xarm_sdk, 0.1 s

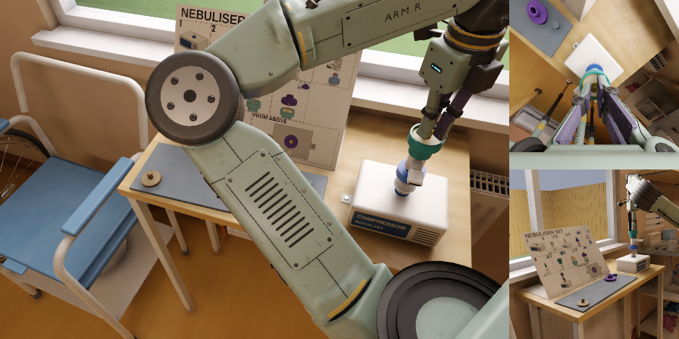R 423 -283 241, 0 0 -100, -22 -97 0, 9. Camera 251 179 647, 53 -37 -77, -61 -79 -4
arm.set_servo_cartesian([423.5, -283.0, 240.6, 179.9, -0.2, -12.9])
arm.set_gripper_position(63)

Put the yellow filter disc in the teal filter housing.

arm.set_servo_cartesian([423.5, -283.0, 240.6, 179.9, -0.3, -12.9])
arm.set_gripper_position(178)
